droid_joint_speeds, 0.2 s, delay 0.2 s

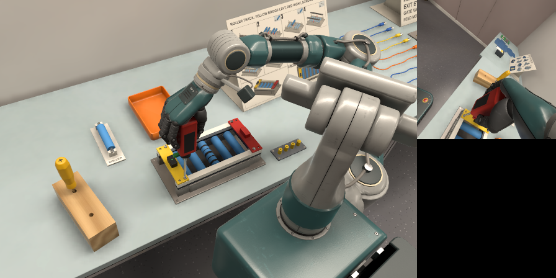R joints 100 53 -81 124 111 -65 -10, 388 -30 230, -1 0 -100, 14 99 -1, 36, tips 15 22 124, 21 73 126, 4 73 125, -12 70 122, -27 69 109. Torso joints 682. Base. Camera -61 294 865, 50 -43 -75, -61 -79 6

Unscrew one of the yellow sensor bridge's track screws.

[-0.06, 0.02, -0.03, 0.04, -0.07, 0.05, 0.00, 0.78, 0.000, 0.000, 0.000, 0.000, 0.000, 0.000, 0.000, 0.000, 0.000, 0.000, 0.000, 0.000, 0.000, 0.000, 0.000, 0.000, 0.000, 0.000, 0.00]
